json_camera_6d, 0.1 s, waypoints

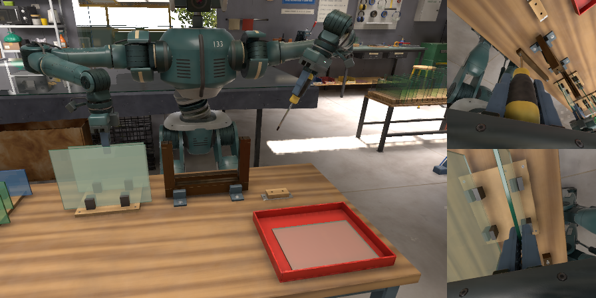R -356 0 875, -1 91 41, -17 -41 90, 4. L 233 -178 877, -41 82 39, -61 7 -79, 29. Base. Camera 1279, 1 -91 -41
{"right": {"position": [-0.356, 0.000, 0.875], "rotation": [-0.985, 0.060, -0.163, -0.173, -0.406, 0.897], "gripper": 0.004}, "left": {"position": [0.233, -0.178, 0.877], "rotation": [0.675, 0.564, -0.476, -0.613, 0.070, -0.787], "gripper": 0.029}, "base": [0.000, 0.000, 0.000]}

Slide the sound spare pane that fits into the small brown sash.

{"right": {"position": [-0.356, -0.025, 0.864], "rotation": [-0.985, 0.059, -0.159, -0.170, -0.396, 0.902], "gripper": 0.000}, "left": {"position": [0.233, -0.178, 0.877], "rotation": [0.675, 0.564, -0.476, -0.613, 0.070, -0.787], "gripper": 0.001}, "base": [0.000, 0.000, 0.000]}
